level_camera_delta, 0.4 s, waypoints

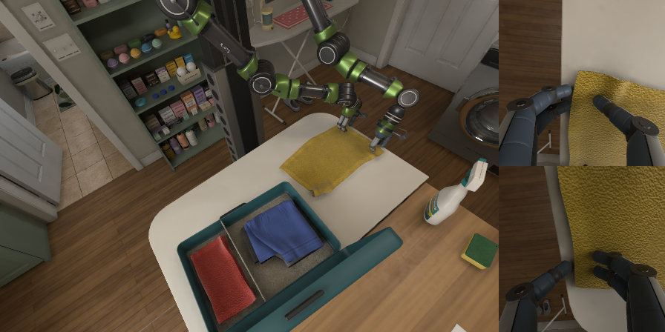R 363 876 828, 2 100 -3, -81 0 -58, 27, tips 0 -23 145, 12 22 146, -12 22 146. L 461 875 689, 0 100 0, -81 0 -58, 28, tips 0 23 145, 12 -22 146, -12 -21 146. Base. Camera 895, -11 81 58, 99 13 0

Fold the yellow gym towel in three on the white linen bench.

R497502498500500500492t500504500i500495500m500496500 L498500498500500500492t500496500i500504500m500504500 B500500500
